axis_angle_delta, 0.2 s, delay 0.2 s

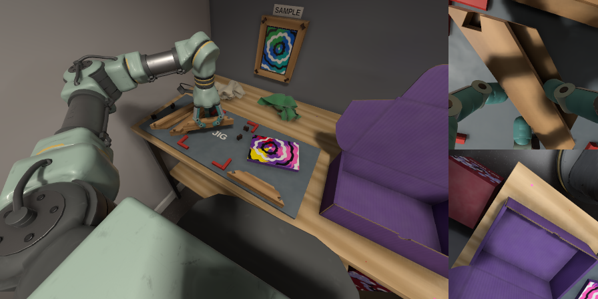R 318 -402 293, 0 0 -100, 0 100 0, 142, tips 0 -82 147, 71 41 147, -71 41 147. L 478 316 87, 1 1 -100, 76 65 1, 35, tips 0 29 147, 20 -12 146, -20 -13 146. Base. Head 29 50. Camera 92 36 491, 56 31 -77, 48 -88 0

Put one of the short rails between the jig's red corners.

right position: 0.0 0.0 0.0
left position: -8.5 -2.2 -0.3; rotation: 0.00 0.01 -1.00 40.5; gripper: 2.1; thumb: 0.0 -0.7 -0.2; index: -0.1 0.5 -0.1; middle: 0.0 0.6 -0.1
base: 0.0 0.0 0.0
head: -0.1 0.0
